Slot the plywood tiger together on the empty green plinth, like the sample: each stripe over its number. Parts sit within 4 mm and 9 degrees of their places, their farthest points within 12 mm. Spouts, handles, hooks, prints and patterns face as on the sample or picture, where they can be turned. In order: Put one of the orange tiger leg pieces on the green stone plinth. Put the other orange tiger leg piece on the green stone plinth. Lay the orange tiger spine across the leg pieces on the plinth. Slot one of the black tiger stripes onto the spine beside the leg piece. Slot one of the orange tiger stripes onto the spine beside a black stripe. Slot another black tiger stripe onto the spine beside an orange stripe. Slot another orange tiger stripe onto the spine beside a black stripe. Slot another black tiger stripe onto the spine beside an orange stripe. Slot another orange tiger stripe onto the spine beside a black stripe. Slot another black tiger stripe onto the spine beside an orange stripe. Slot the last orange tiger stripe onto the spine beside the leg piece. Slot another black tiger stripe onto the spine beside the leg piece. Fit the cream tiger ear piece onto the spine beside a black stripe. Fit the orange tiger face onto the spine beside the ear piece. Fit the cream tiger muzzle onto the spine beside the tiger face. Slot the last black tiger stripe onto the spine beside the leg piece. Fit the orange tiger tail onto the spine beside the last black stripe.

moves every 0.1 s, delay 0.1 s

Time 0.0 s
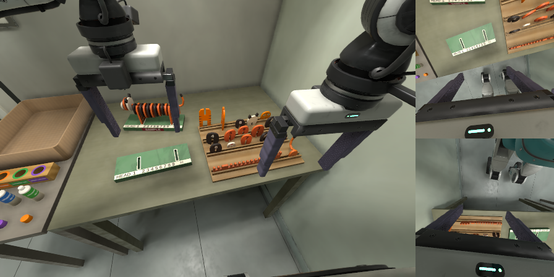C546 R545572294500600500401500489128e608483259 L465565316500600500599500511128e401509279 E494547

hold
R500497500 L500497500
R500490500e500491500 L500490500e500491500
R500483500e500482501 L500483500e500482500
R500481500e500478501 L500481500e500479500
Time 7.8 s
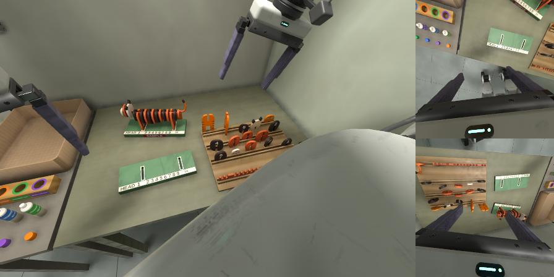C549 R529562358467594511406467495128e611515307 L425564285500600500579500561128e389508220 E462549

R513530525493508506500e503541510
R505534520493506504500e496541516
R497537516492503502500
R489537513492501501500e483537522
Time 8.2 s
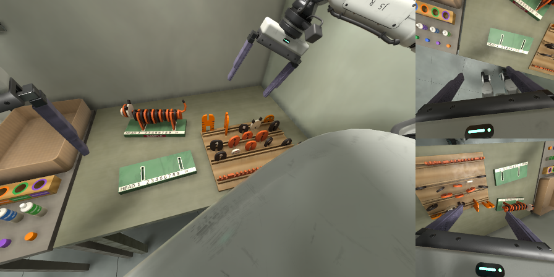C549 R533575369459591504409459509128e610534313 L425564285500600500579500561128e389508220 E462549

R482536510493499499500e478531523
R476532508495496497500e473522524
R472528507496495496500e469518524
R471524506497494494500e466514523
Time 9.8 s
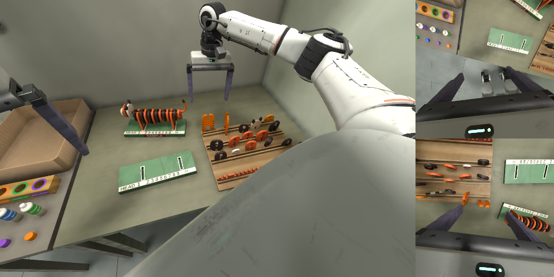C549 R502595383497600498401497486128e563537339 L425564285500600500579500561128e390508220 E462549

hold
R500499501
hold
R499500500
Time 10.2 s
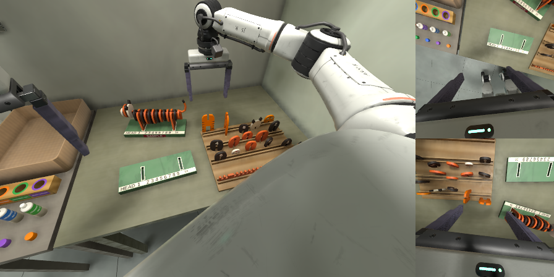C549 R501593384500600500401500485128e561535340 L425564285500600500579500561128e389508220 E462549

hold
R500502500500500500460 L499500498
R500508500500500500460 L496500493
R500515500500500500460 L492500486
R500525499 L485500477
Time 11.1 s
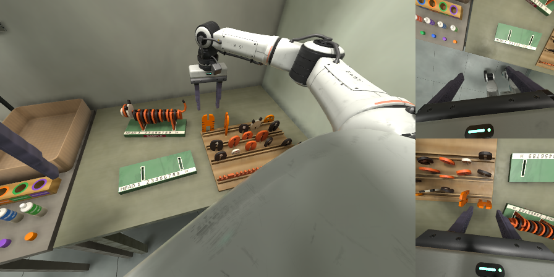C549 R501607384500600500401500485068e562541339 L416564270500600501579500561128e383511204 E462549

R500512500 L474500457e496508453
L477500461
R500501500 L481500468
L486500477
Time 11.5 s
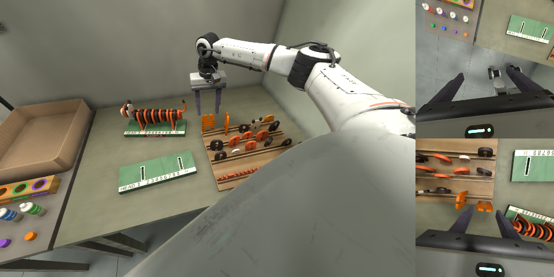C549 R501613384500600500401500485068e561543339 L404564250500600501579499561128e380517179 E462549

L492500486
L496500494
hold
hold
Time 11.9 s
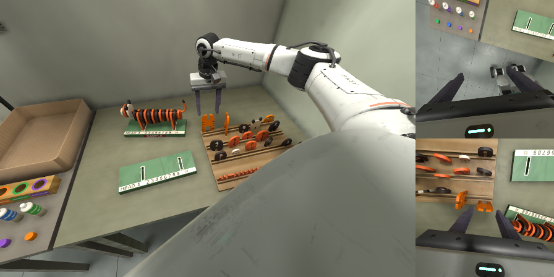C549 R501613384500600500401500485068e561543339 L400564245500600500579500561128e381519175 E462549

hold
R500505500
R500511500
R500517500
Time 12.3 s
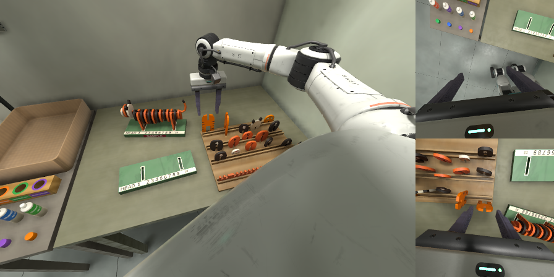C549 R501614384500600500401500485068e561544339 L400564245500600500579500561128e381519175 E462549

R500520500
R499519500
R500517500
R500513500
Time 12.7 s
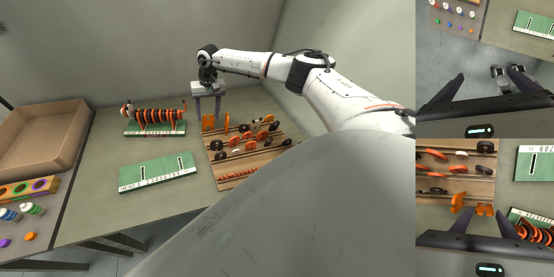C549 R501623384500600500401500485068e560547339 L400564245500600500579500561128e381519175 E462549

R500509500
hold
R500501500
R500500500500500500460
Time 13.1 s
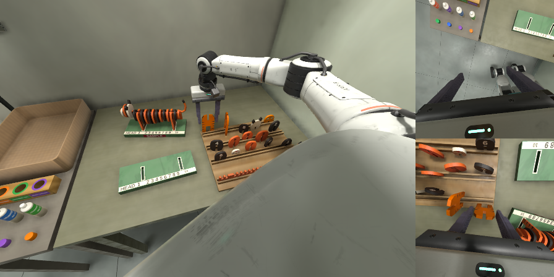C549 R501626384500600500401500485068e560548339 L400564245500600500579500561128e381519175 E462549

R501500500500500500460
R500500500500500500460
hold
R500500500500500500460
R500500500500500500490
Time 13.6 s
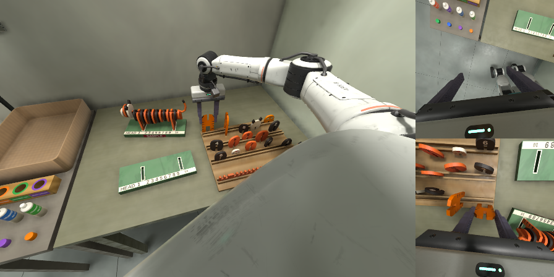C549 R501626384500600500401500485057e560548339 L400564245500600500579500561128e381519175 E462549

R500500500500500500490
R500500500500500500490
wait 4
R500493500
R500485499
R497478497500501500500
R492476493500502500500
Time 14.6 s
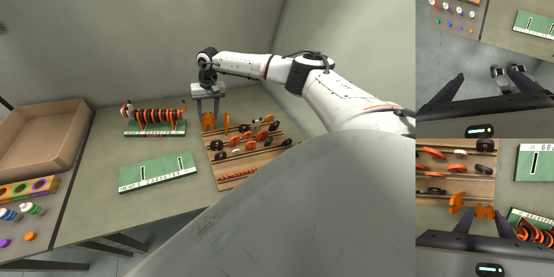C549 R500620383500600500401500485057e561546339 L400564245500600500579500561128e381519175 E462549

R481478484500506500500
R473483476500512500500
R471488474500515499500
R472493475499517500500
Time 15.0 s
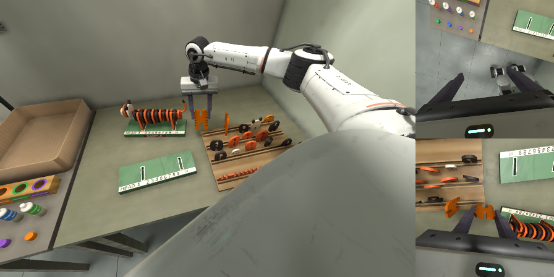C549 R490612374501600501400501501057e557544340 L400564245500600500579500561128e381519176 E462549

R474497476499518500500
R474498477500518500500
R474498477500518501500
R474498477500519501500e483498500
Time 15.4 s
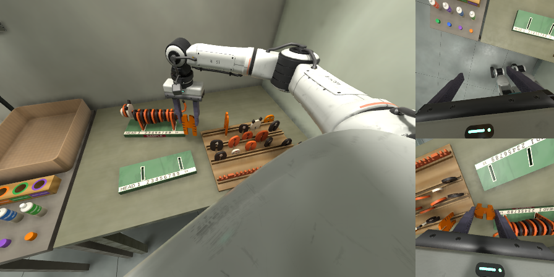C549 R478611364500600500404500529057e550544340 L400564245500600500579500561128e381519175 E462549

R475499477499519500500
R474499477499518500500
R474499477500518500500
R475499477500518500500
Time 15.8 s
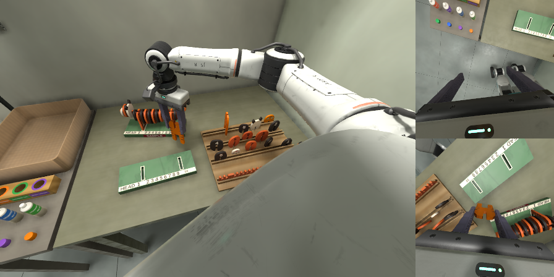C549 R467610353501600500416501555057e540544339 L400564245500600500579500561128e381519176 E462549

R475499478500518501500
R475499478500518501500
R475500477500518500500
R474501477500518500500
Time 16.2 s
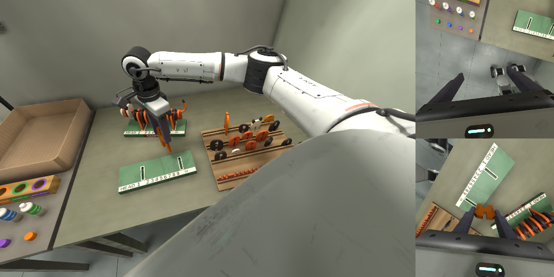C549 R455610343500600500435500576057e530544337 L400564245500600500579500561128e381519176 E462549

R474502477500518500500
R474504477500518500500
R472508475500518501500
R471512474500516501500
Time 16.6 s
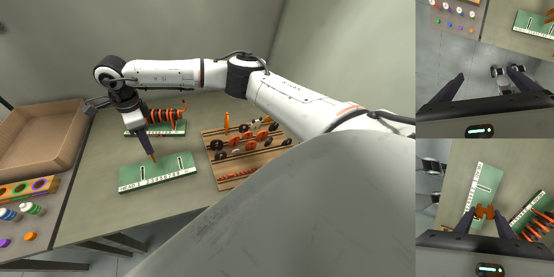C549 R443612333500600499458501591057e519546333 L400564245500600500579500561128e381519176 E462549

R476516478500511500500
R483519484500507500500
R490517492
R496512497
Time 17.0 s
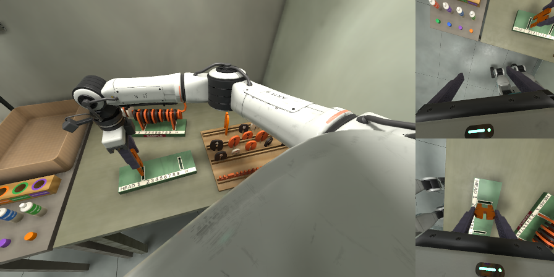C549 R435620326500600499470501595057e510550327 L400564245500600500579500561128e381519176 E462549

R499507499
hold
hold
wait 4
R500503500501501500500
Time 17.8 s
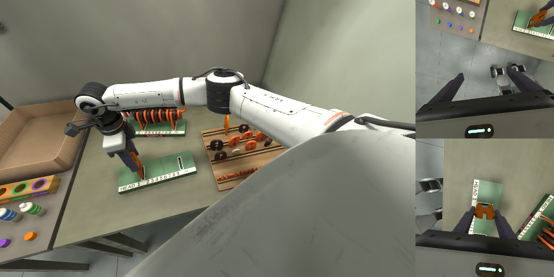C549 R435621325500600499469501595057e510551327 L400564245500600500579500561128e381519175 E462549

R500507500
R500509499
R500510500
R500510500
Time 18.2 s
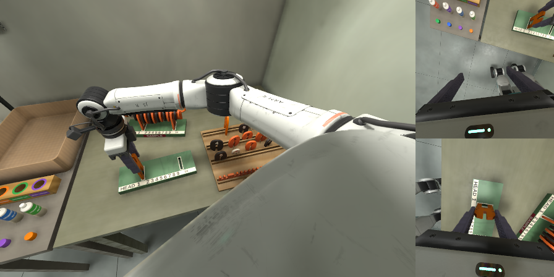C549 R435625325500600500470500595057e510552327 L400564245500600500579500561128e381519175 E462549

R500508500
R500504500
hold
L500500500
hold
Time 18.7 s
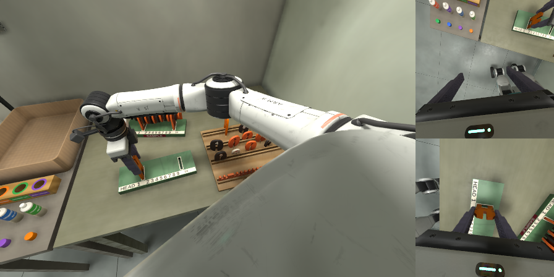C549 R435627325500600500470500595057e510553326 L400564245500600500579500561128e381519176 E462549

R500502500500500500510
R500501500500500500509
R500500500
hold
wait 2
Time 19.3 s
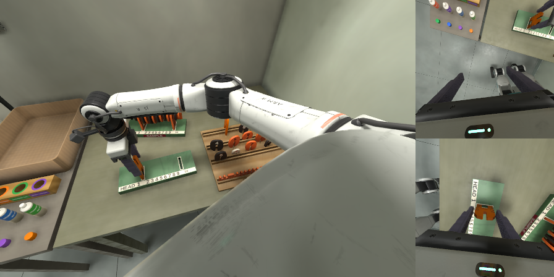C549 R435627325500600500470500595066e510553326 L400564245500600500579500561128e381519175 E462549

hold
hold
hold
R500493500
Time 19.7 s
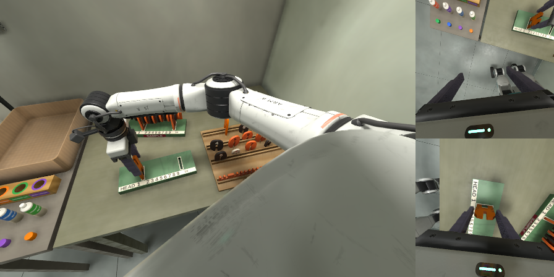C549 R435627325500600500470500595066e510553326 L400564245500600500579500561128e381519175 E462549

R500485500
R500476500
R501471500500500500503
R505473503
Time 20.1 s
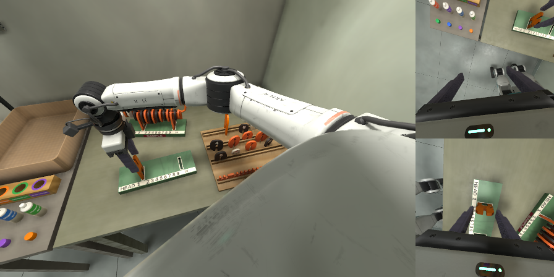C549 R435617325500600500470500595066e511548328 L400564245500600500579500561128e381519175 E462549

R512479508
R523486516500501500500
R534491523499502500503
R541495528499503500500
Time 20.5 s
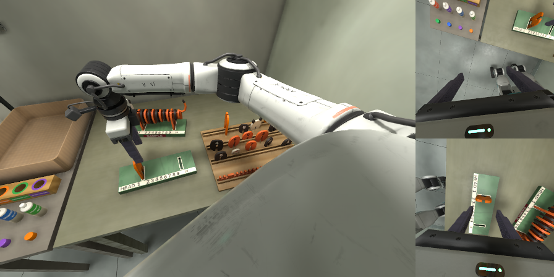C549 R445610332500600500471500596069e521545334 L400564245500600500579500561128e381519175 E462549

R544498530500504499500
R544500530500504499500
R544500530500504500500
R545500530500504500500
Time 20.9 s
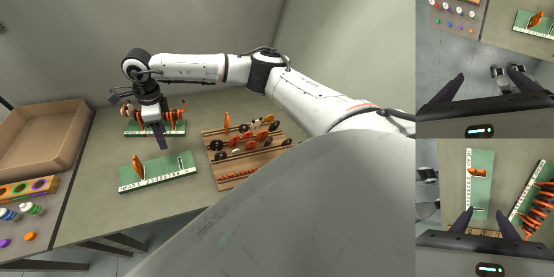C549 R465609345499600500477500597069e540545339 L400564245500600500579500561128e381519175 E462549

R545500530500505499500
R544500530499505499500
R544500530499504499500
R544500530500504499500
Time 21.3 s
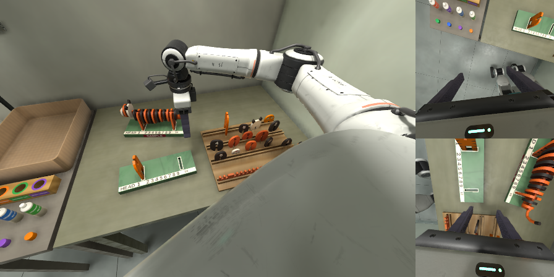C549 R485609359500600499484501599069e558544340 L400564245500600500579500561128e381519175 E462549

R544499530501504500500
R544499530501505500500
R544500530500505499500
R544501530500504499500
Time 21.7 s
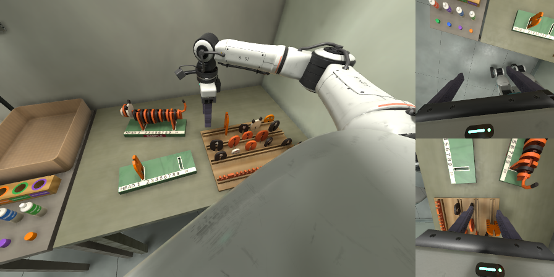C549 R504609372500600500491500600069e571543337 L400564245500600500579500561128e381519175 E462549

R542501529500503500500
R535503524
R526505518
R516507512
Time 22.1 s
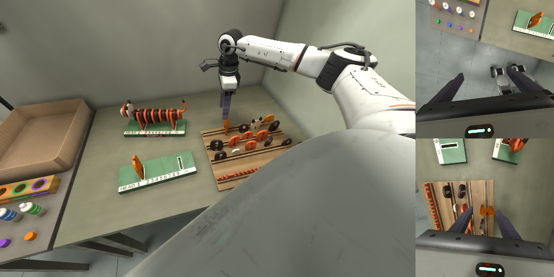C549 R520610382499600500494500600069e578543335 L400564245500600500579500561128e381519175 E462549

R509508506
R505506502
hold
hold
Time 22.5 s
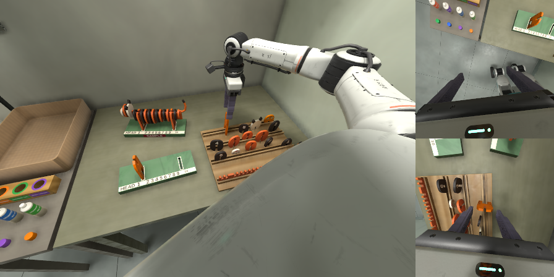C549 R523613384500600500494500600069e579543334 L400564245500600500579500561128e381519175 E462549

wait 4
R499504500
R499510500
R500517500
R501521501
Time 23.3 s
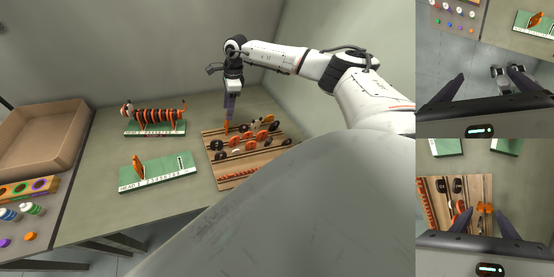C549 R523616384500600500494500600069e579545334 L400564245500600500579500561128e381519175 E462549

R501520501500501500500
R500516500
R500513499
R500509500
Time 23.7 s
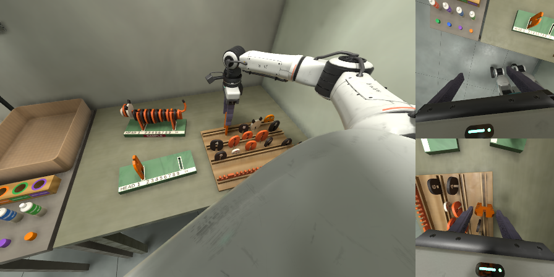C549 R523624384500600500495500600069e578547334 L400564245500600500579500561128e381519175 E462549

hold
R500501500
R500500500500500500460
R500500500500500500460
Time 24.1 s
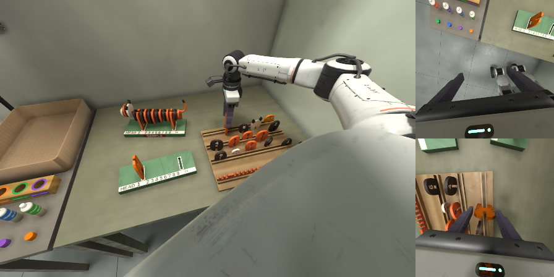C549 R523626384500600500495500600069e578548334 L400564245500600500579500561128e381519175 E462549

R500500500500500500460
R500500500500500500460
R500500500500500500490
R500500500500500500490
R500500500500500500490
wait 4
R500493500
R500484500
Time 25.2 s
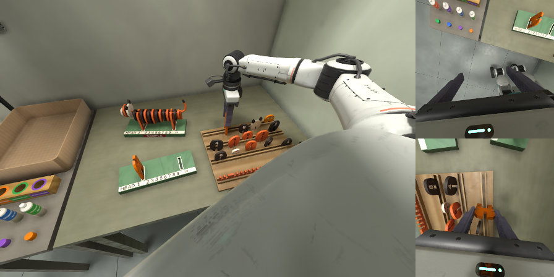C549 R523625384500600500495500600057e578547334 L400564245500600500579500561128e381519175 E462549

R499475499
R497467497500499500500e502486501
R492461493500498500500
R485459486500497500500
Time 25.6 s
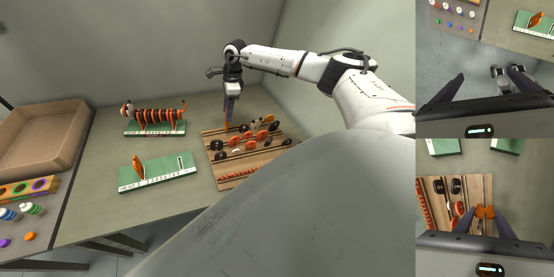C549 R522615384500600500494500600057e579544334 L400564245500600500579500561128e381519175 E462549

R476468477500496499500
R468481470499495499500
R463495466499495500500 L500500500
R461506464500495500500
